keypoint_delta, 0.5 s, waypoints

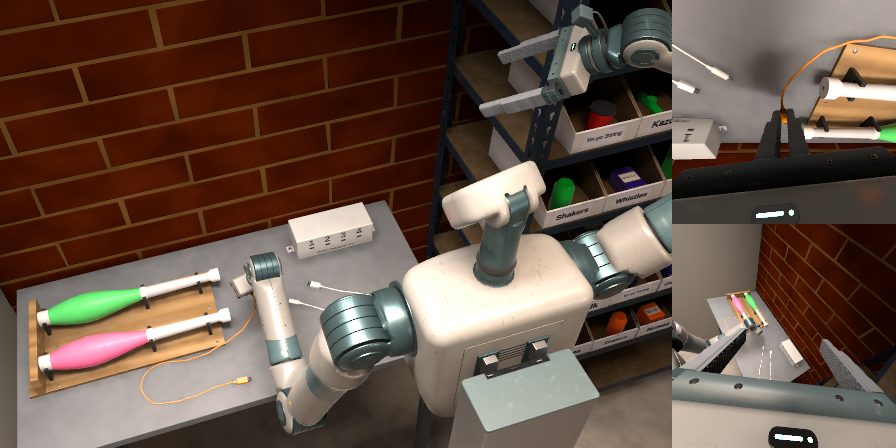R 272 731 1033, -73 56 38, 36 -16 92, 128. L -272 1501 1180, -27 86 44, -84 1 -54, 11. Base. Camera 1600, -2 73 69, 100 2 0

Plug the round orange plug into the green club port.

R501500500499500501499500501 L513506587470499439432500442 B500500500
